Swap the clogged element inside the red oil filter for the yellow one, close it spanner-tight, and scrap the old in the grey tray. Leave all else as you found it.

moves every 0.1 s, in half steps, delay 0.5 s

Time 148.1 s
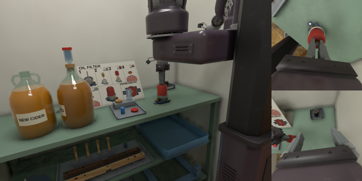C516 R595514508465574557585500553090e612410442 L538559484500600499552501585014e534441449

hold
L499498498503500500510
L499498498503500500509
hold
hold
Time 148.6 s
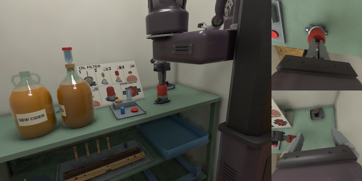C516 R595514508465574557585500553090e612410442 L538559484500600499591500540012e534441449

L499498496500474500500
L499498496500430500500
L500498497500400500500
L500498497500388500500
L500500497500386500500
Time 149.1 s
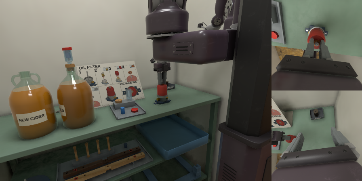C516 R595514508465574557585500553090e612410442 L538559485500600500592500540021e534441449

L499500498500386500500
L497498497500388500500
L499498496500388500500
L500498497500388500500
L500498497500388500500
